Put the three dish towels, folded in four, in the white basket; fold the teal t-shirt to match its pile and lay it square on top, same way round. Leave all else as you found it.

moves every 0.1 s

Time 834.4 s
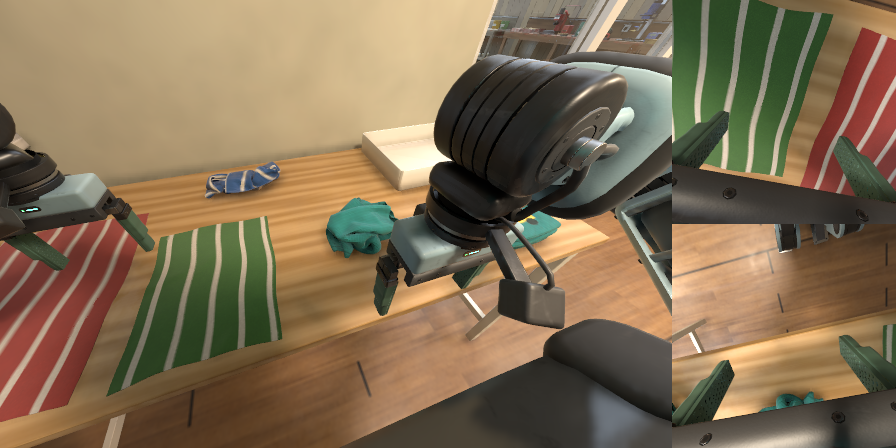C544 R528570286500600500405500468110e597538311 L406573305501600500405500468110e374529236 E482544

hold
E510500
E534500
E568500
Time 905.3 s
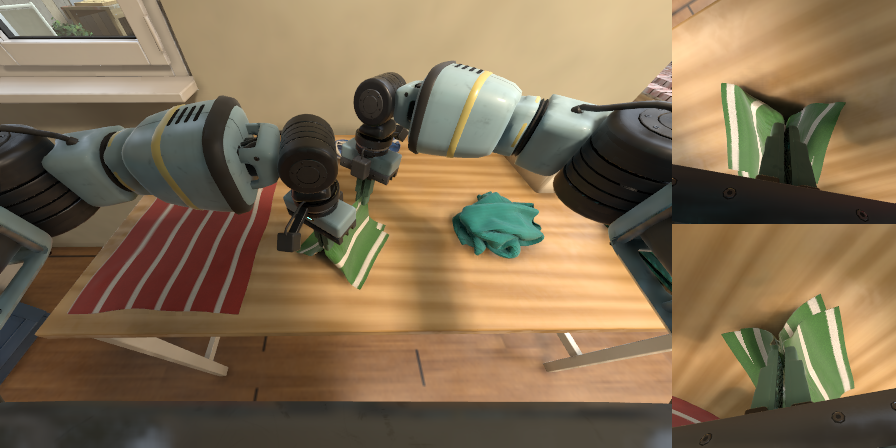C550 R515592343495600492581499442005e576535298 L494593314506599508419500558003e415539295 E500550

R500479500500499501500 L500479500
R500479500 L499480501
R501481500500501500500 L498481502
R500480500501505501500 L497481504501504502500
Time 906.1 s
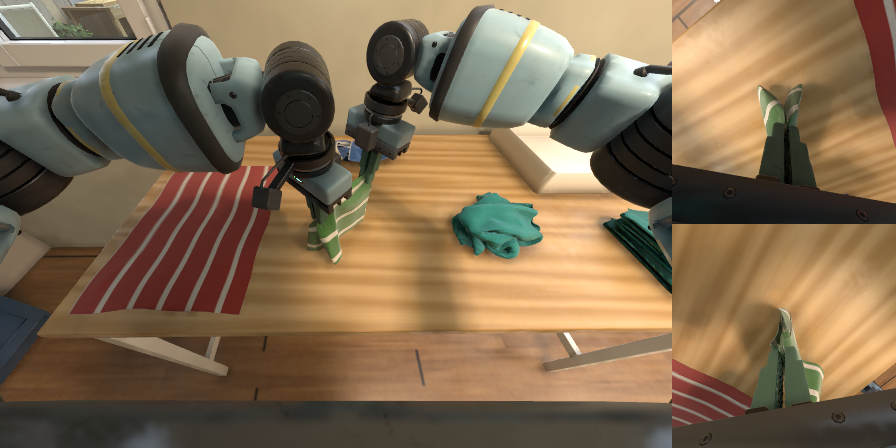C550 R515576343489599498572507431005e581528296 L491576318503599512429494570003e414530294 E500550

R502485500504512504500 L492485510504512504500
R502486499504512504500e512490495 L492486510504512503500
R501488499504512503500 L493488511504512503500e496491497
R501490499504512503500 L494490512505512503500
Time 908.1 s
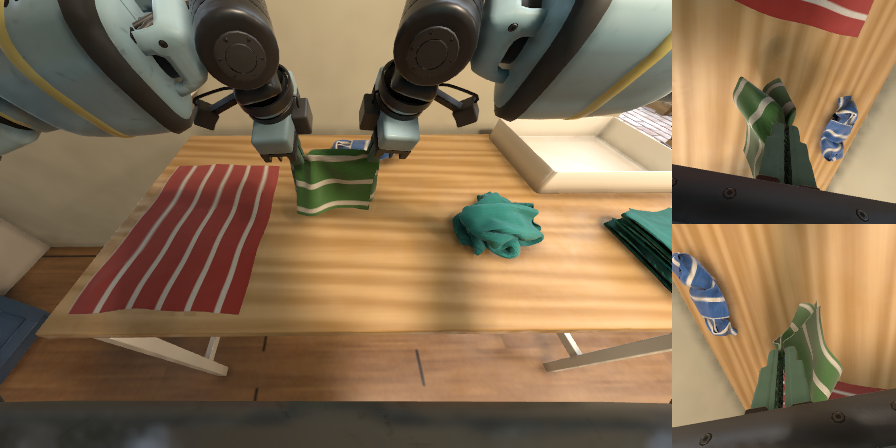C550 R516561340489590542501543410005e594514288 L481561339510590542499458591003e404525289 E500550

hold
hold
hold
hold
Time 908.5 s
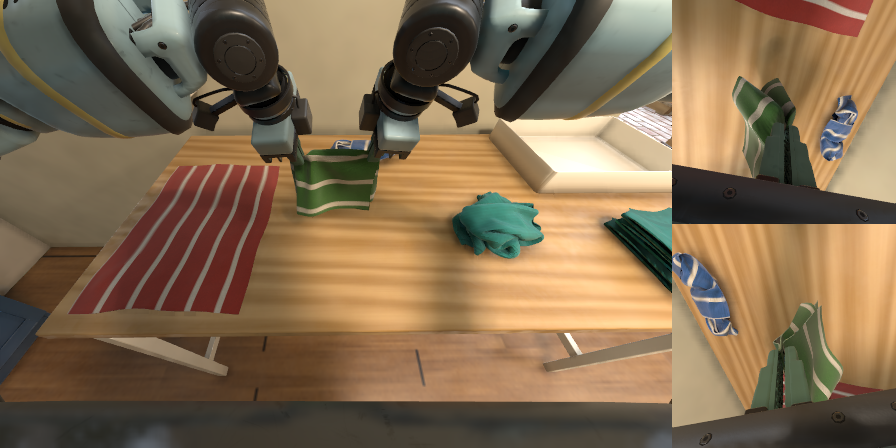C550 R516561340489590543501543410005e594514288 L481561339510590542499458591003e404525289 E500550

hold
hold
hold
hold
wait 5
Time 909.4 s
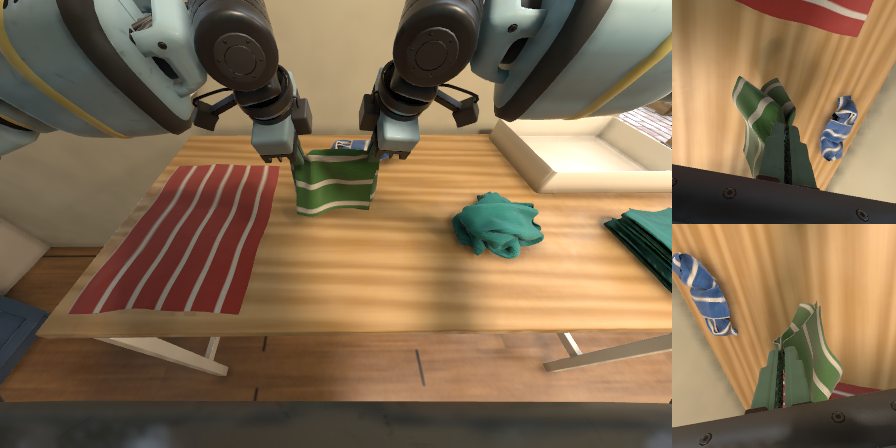C550 R516561340489590542501543410005e594514288 L481561339510590542499458591003e404525289 E500550

E491500
E468500
E435500
E403500
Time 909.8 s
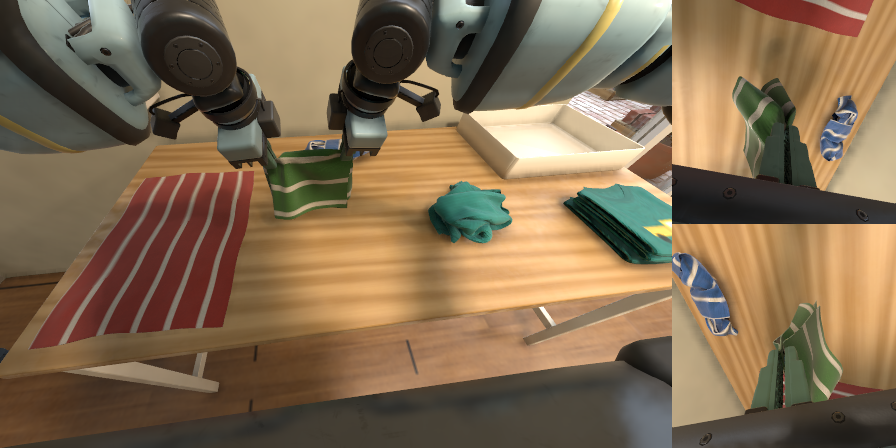C550 R498561341482590540516543411005e583514303 L463561335503590543484458589003e396525273 E491550

E382500
E376500
E389499
E417499
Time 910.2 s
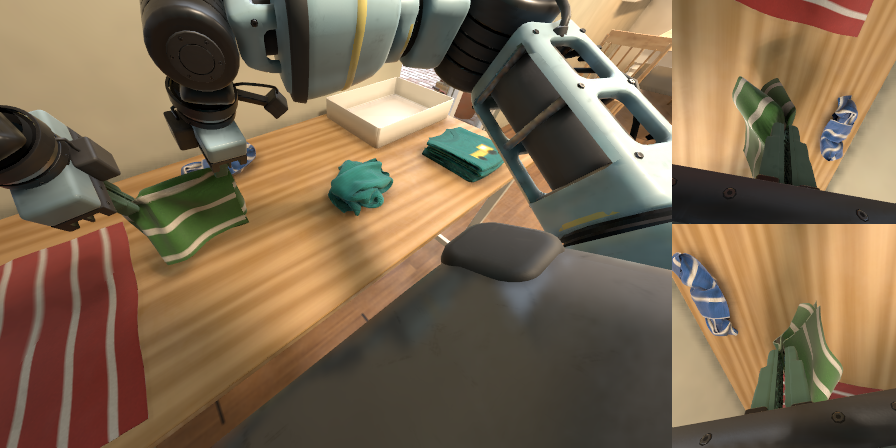C550 R444561326465590526557543430005e537514334 L416561303482590539442458570003e388525217 E461550

hold
hold
hold
hold
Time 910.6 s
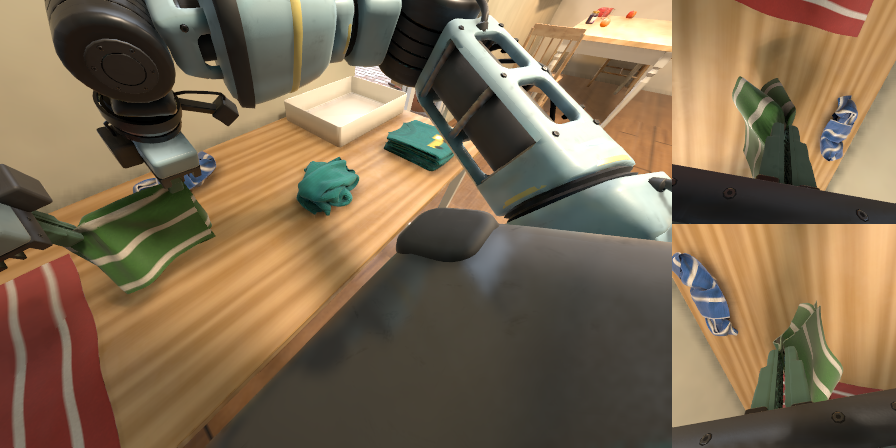C550 R434561319462590522565543437005e525514337 L409561294477590537435458563003e390525204 E455550

hold
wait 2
R496499504501500501500 L496498504501500501500
R492497508 L492496508502500502500
R488495512502500502500 L488495513503501503500
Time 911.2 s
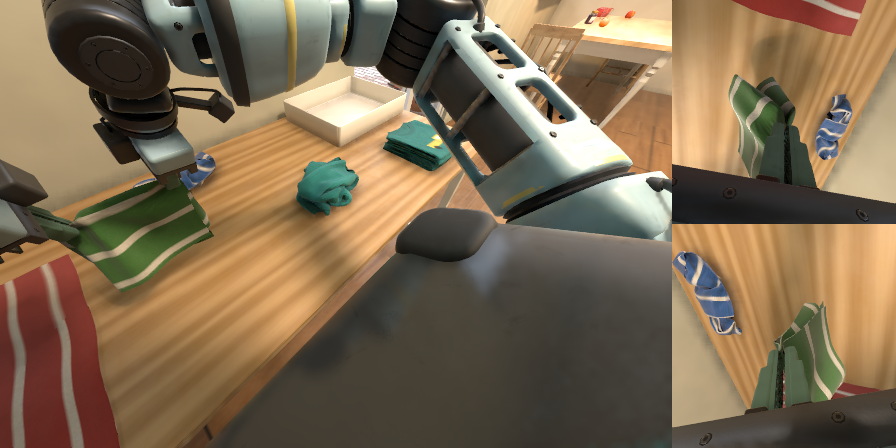C550 R431560321461589523565544438005e524514337 L406560296476589538436456562003e390525205 E455550

R484493516504501504500 L485493516504501504500e503496505
R482493517504501505500 L484492517504500504500e503495504
R483492517504500504500 L484491517504500504500
R483492517504500504500e494497496 L484492518505500505500
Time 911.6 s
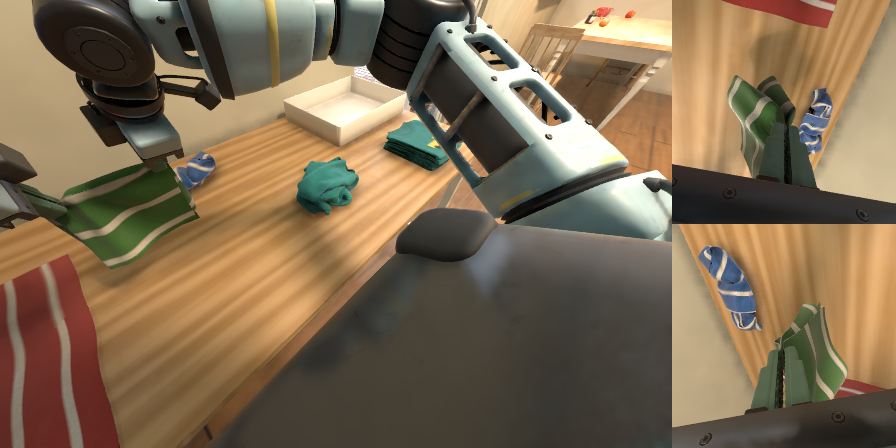C550 R424557328456585529561552440005e521515336 L399556303471585543439448560003e392523207 E455550

R483492516504500504500 L484492517505500505500
R487493514504500504500 L487493513503500504500
R491496510 L490495509502500502500
R495498505501500501500 L495498505
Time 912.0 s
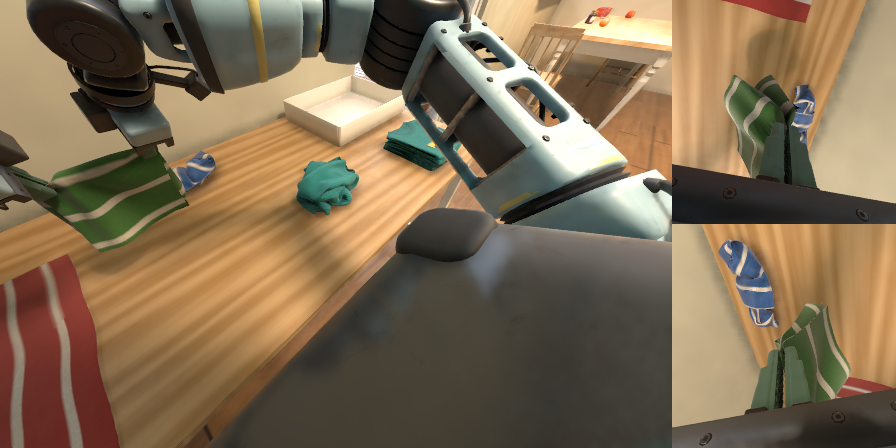C550 R419554334452582532559557442005e519514335 L394554308467582547441443557003e393523209 E455550

L499499502501501501500
hold
R501500500 L500500500
hold
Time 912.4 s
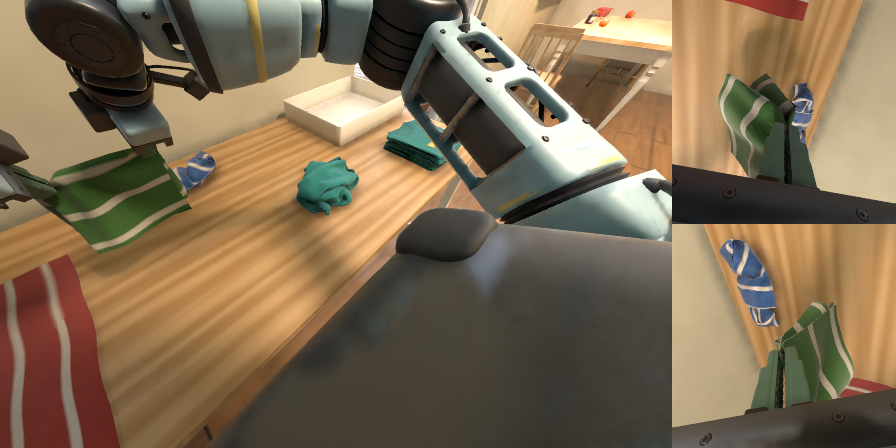C550 R418554334452582532559557443005e519514335 L394554308467581548442442557003e393523209 E455550

hold
hold
hold
hold
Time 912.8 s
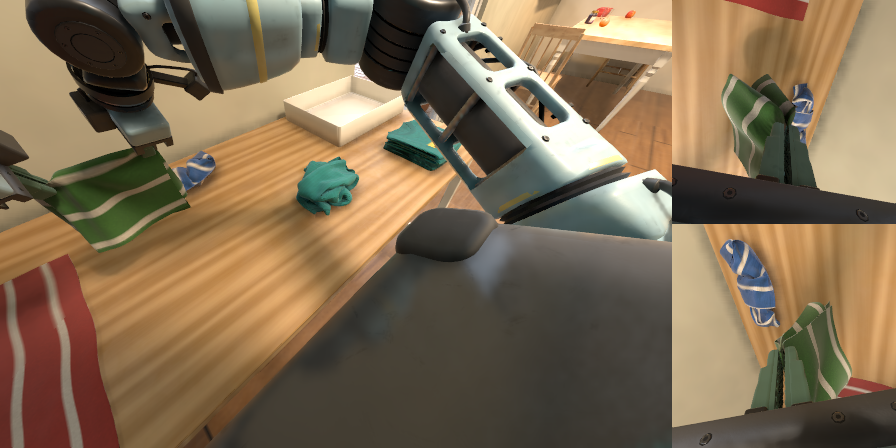C550 R418554334452582532559557443005e519514335 L394554308467581548442443557003e393523209 E455550

hold
E502500
E518500
E547500
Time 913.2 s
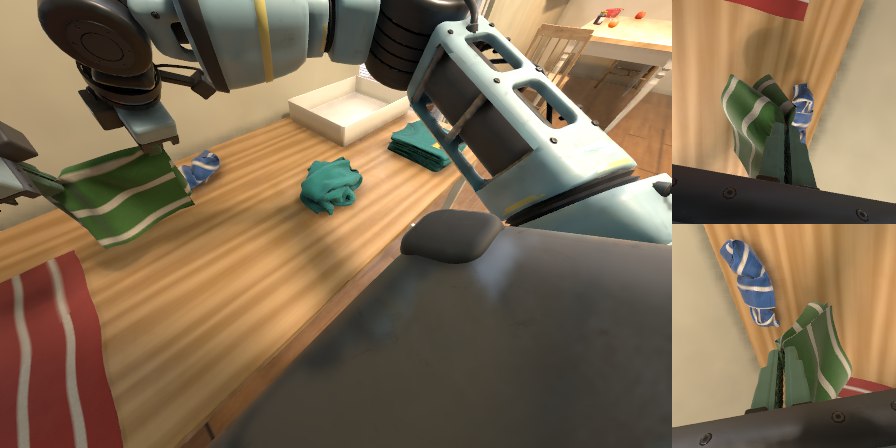C550 R423554337453582534557557440005e523514334 L397554312468581549444443560003e392523213 E457550

E582500
E610500
E624500
E620500
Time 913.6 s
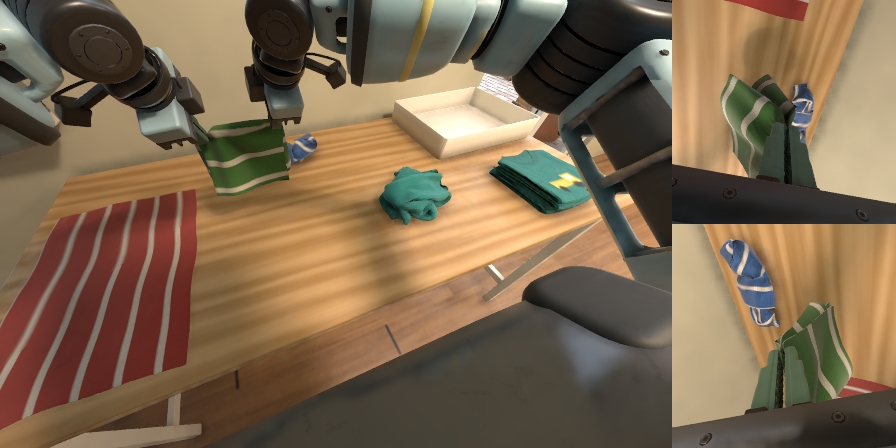C550 R478554360473582551524557422005e567514313 L444554349493581558476443578003e396523263 E483550

E599500
E564500
hold
hold
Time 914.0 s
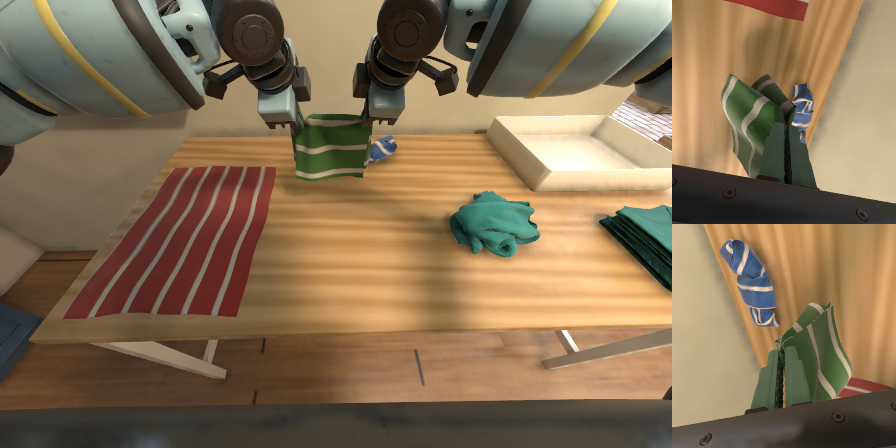C550 R515554361489582556502557418005e587514291 L480554360510581557499443582003e409523290 E500550

hold
hold
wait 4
B500498500
B500496500
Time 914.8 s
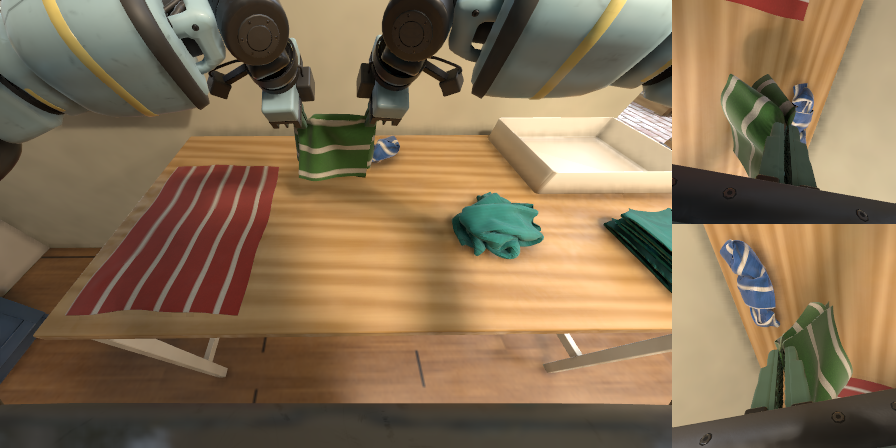C550 R516554361489582557501557418005e588514290 L481554360510581557499443582003e410523291 E500550

B501494500
B501492500
B501490500
B501488500
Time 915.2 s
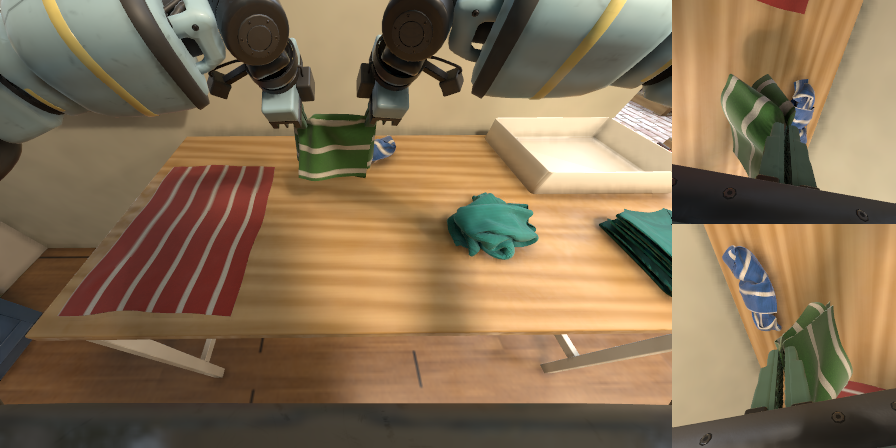C550 R516554361489582557501557418005e587514290 L481554360510581557499443582003e409523291 E500550

B501487500
B501486500
B501484500
B501482500
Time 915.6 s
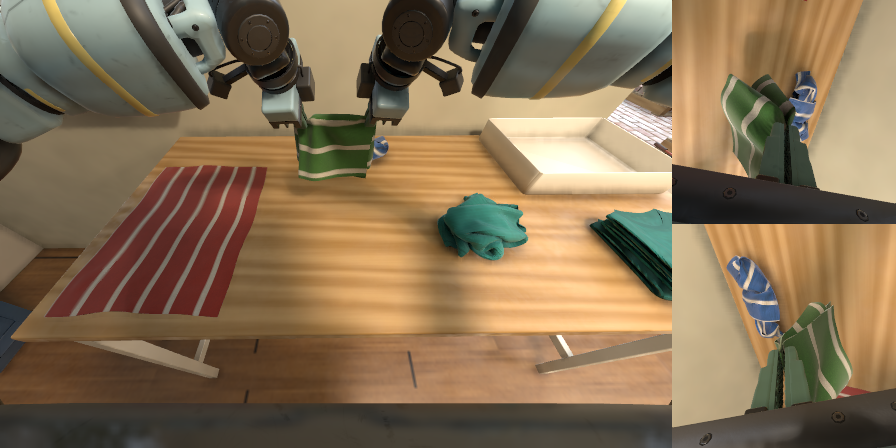C550 R516554361489582557501557418005e588514290 L481554360510581557499443582003e410523291 E500550

B501480500
B502478500
B502477500
B502476501
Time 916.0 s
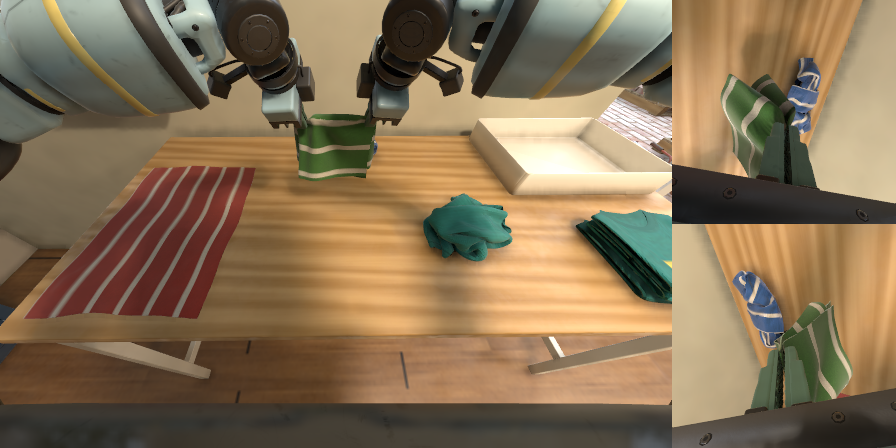C550 R516554361489582557501557418005e586514290 L480554360510581557499443582003e408523291 E500550

B502475501
B502473500
B502471500
B502470500
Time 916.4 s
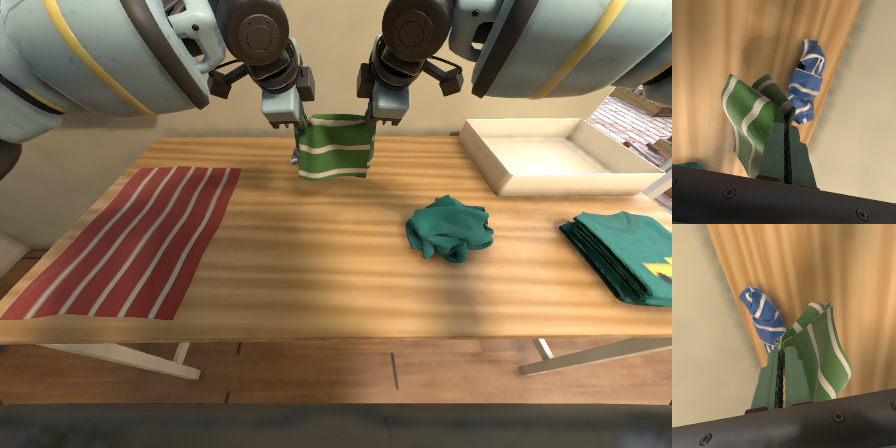C550 R516554361489582557501557418005e586514290 L480554360510581557499443582003e408523291 E500550

B502469500
B502468500
B503467500
B503466500
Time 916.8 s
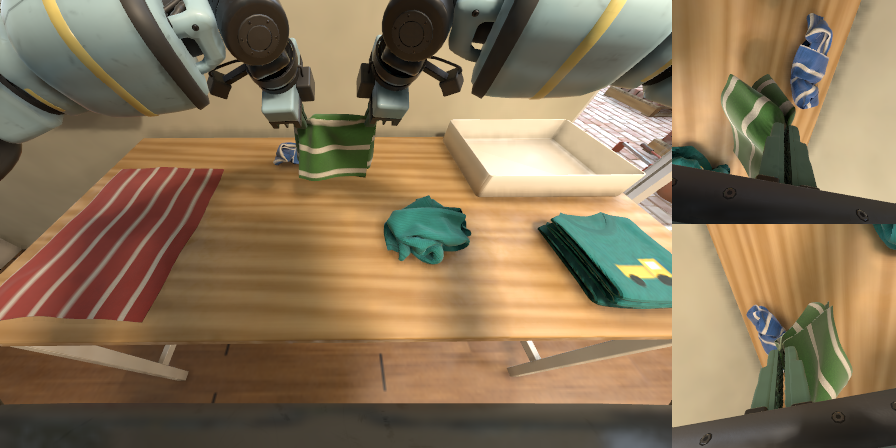C550 R516554361489582557501557418005e586514290 L480554360510581557499442582003e408523291 E500550

B503465500
B503464501
B503463501
B502462500
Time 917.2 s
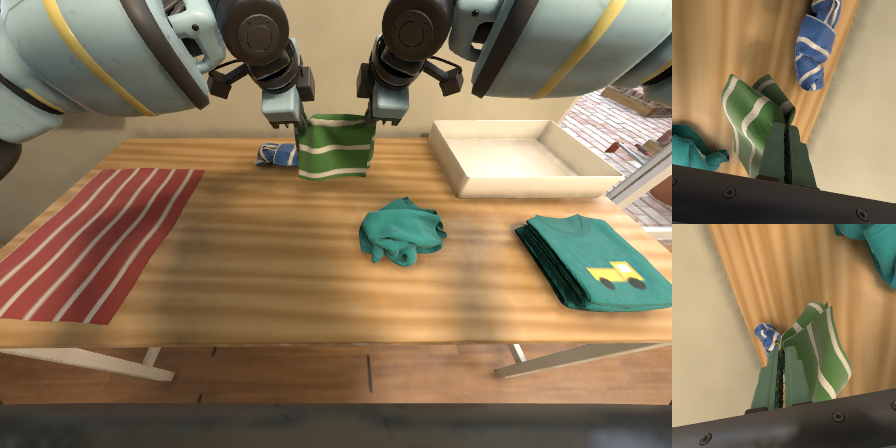C550 R516554361489582557501557418005e586514290 L481554360510581557499443582003e408523291 E500550

B502462500
B503461500
B503461500
B503460500
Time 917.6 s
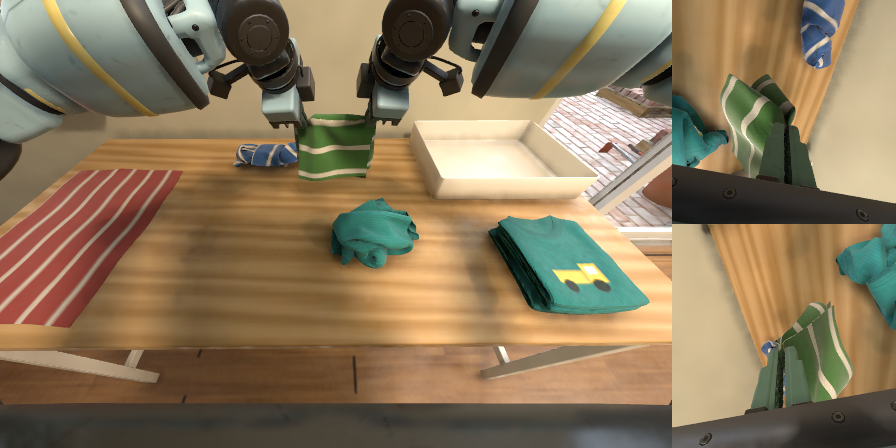C550 R516554361489582557501557418005e586514290 L480554360510581557499443582003e407523291 E500550

B503460500
B503460500
B503460500
B503460501
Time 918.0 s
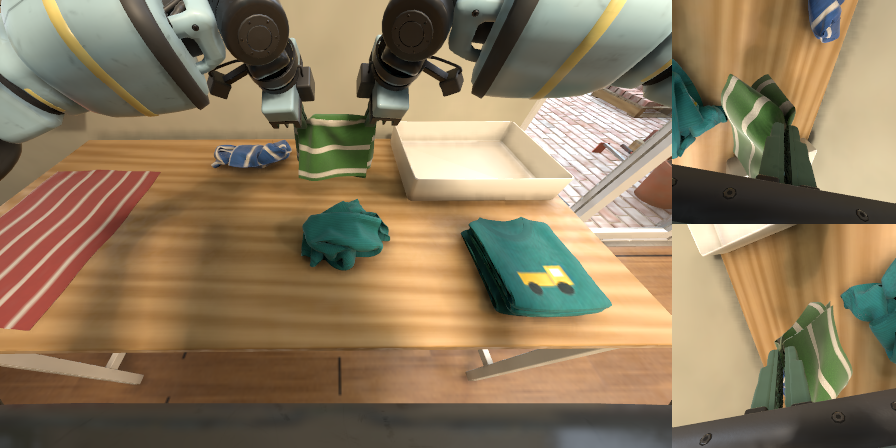C550 R516554361489582557501557418005e586514290 L480554360510581557499443582003e407523291 E500550

B503459501
B503459500
B503460500
B503460500
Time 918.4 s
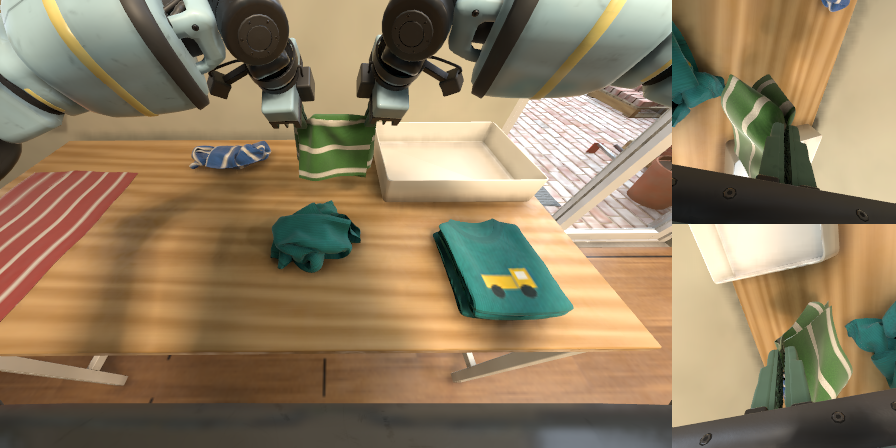C550 R516554361489582557501557418005e585514290 L480554360510581557499443582003e407523291 E500550

B503460500
B503460500
B503461500
B503462501
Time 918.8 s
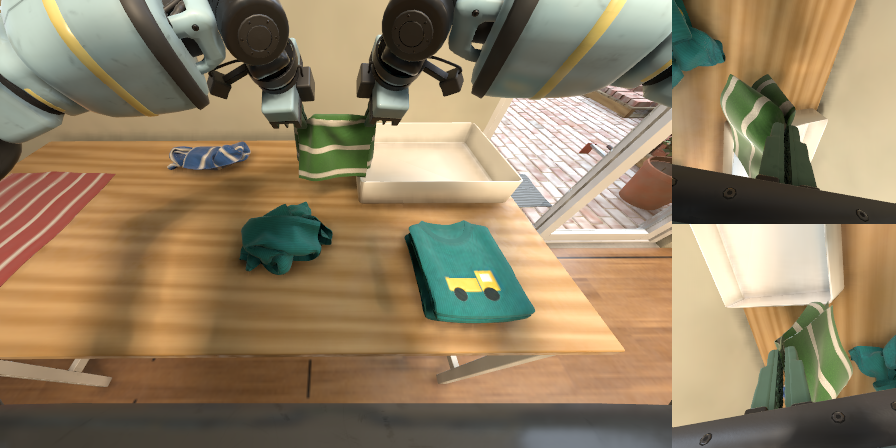C550 R516554361489582557501557418005e585514290 L480554360510581557499443582003e407523291 E500550

B503463501
B503463500
B503464500
B503465500
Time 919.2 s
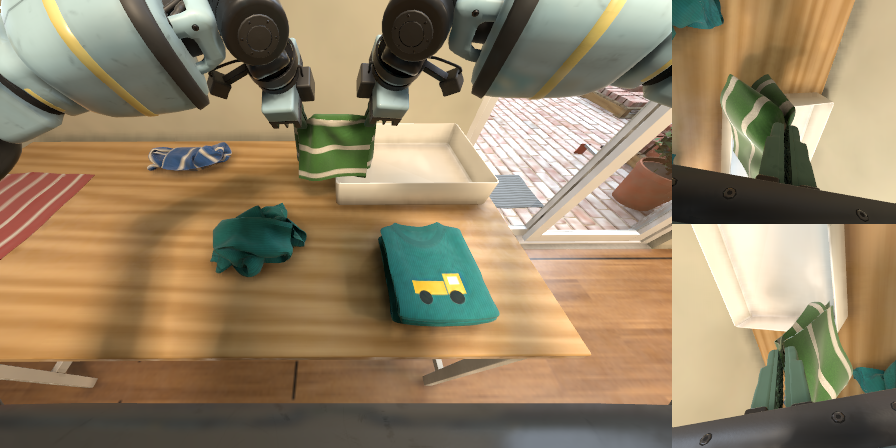C550 R516554361489582557501557418005e586514290 L480554360510581557499443582003e407523291 E500550

B503465500
B502466500
B502468500
B502469500
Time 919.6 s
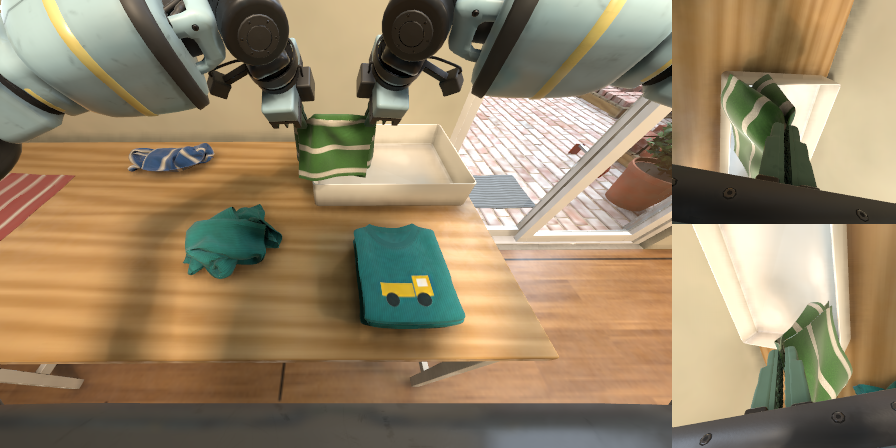C550 R516554361489582557501557418005e586514290 L480554360510581557499443582003e408523291 E500550

B503470500
B503472501
B502473501
B502474500
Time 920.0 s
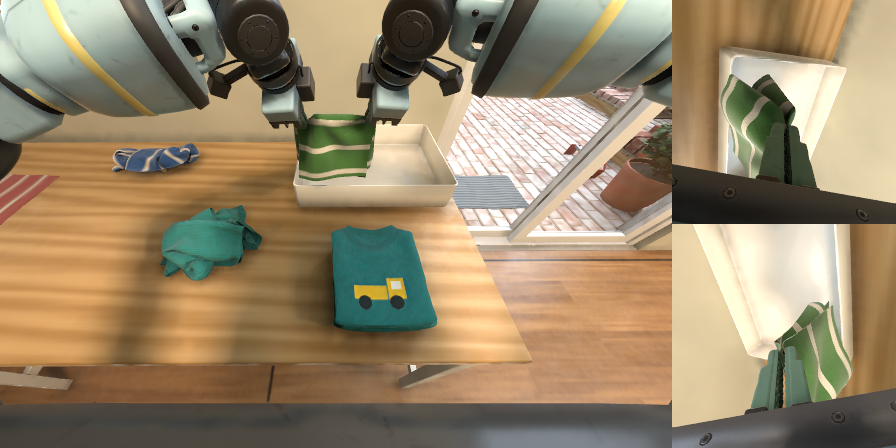C550 R516554361489582557501557418005e586514290 L480554360510581557499443582003e408523291 E500550

B502475500
B501477500
B501479500
B502480500
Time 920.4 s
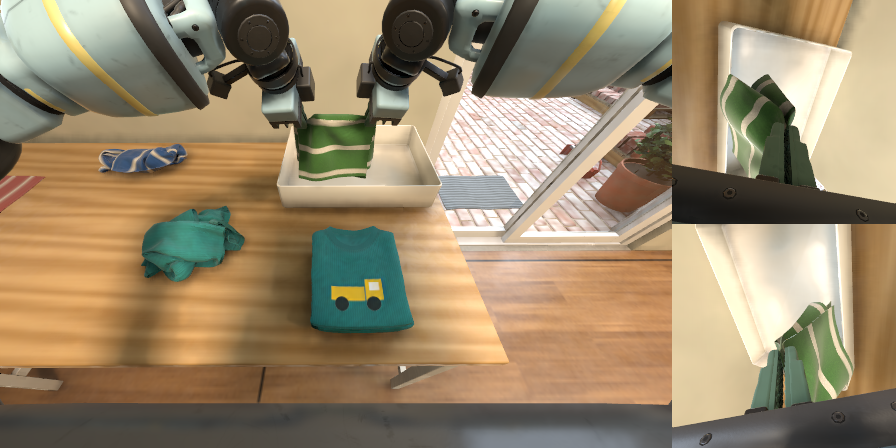C550 R516554361489582557501557418005e587514290 L480554360510581557499443582003e408523291 E500550

B502481500
B501483500
B501485500
B501487500
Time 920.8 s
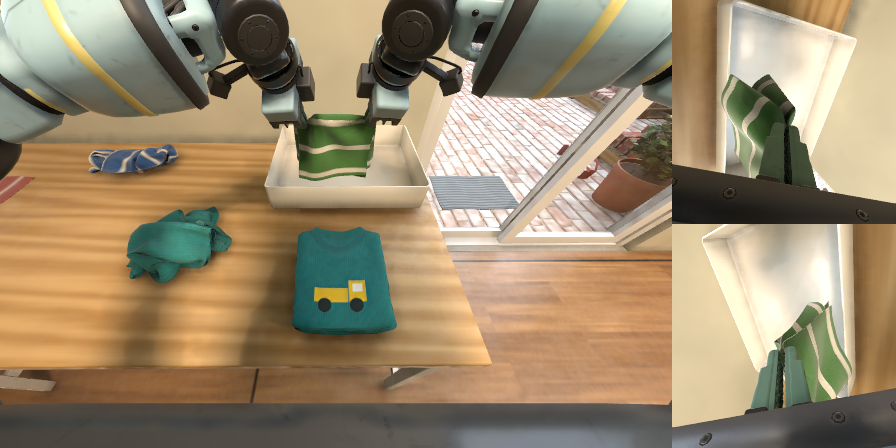C550 R516554361489582557501557418005e587514290 L480554360510581557499443582003e409523291 E500550

B501489500
B501490500
B501492500
B500494500
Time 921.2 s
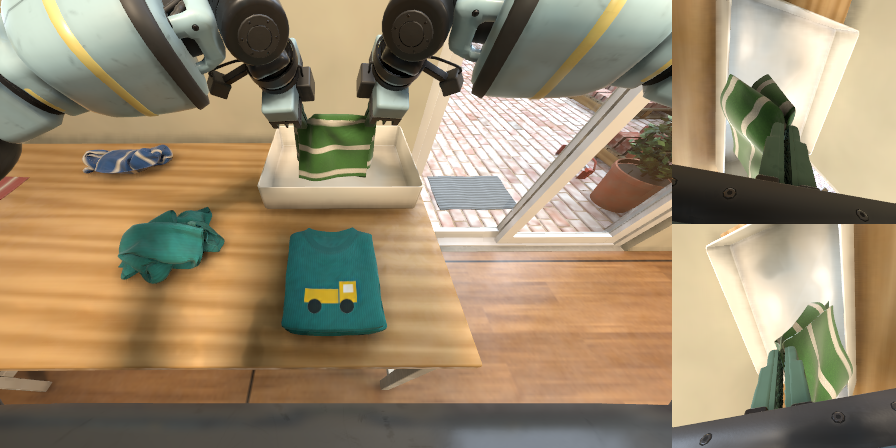C550 R516554361489582557501557418005e588514290 L480554360510581557499443582003e409523291 E500550

B500496500
B500497500
hold
hold
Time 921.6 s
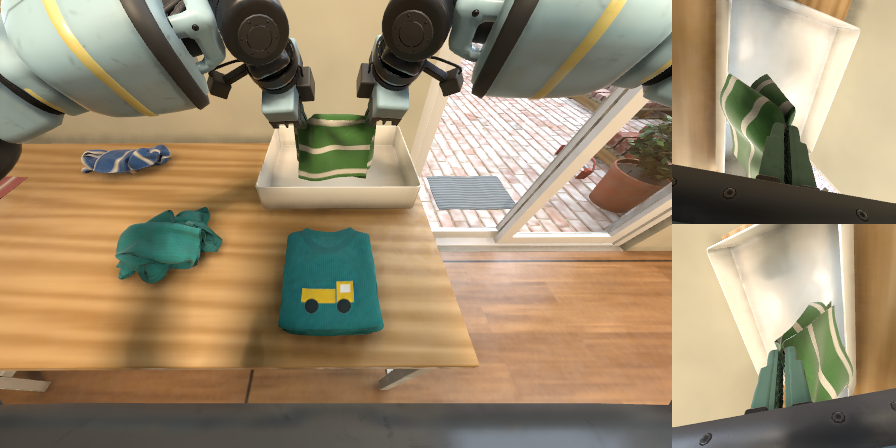C550 R516554361489582557501557418005e588514290 L480554360510581557499443582003e409523291 E500550

hold
hold
hold
hold
